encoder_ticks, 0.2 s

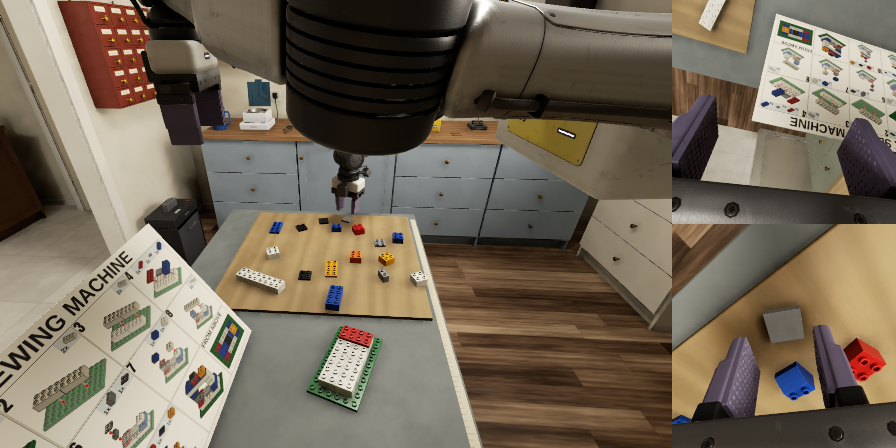R joints 11 66 -41 104 59 -71 -28, 369 -439 60, 0 0 -100, -85 53 0, 44. L joints 93 14 -78 70 88 -103 56, 614 49 442, 0 0 -100, 0 100 0, 94. Torso joints 480. Base. Camera 437 516 549, -3 -86 -50, -100 3 0
2175,2803,1583,3233,2716,1246,1732,44,3104,2205,1165,2840,3050,874,2684,94,480,0,0,2048

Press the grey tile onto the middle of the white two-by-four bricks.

2174,2799,1582,3230,2712,1246,1732,44,3104,2205,1165,2840,3050,874,2684,94,479,0,0,2048
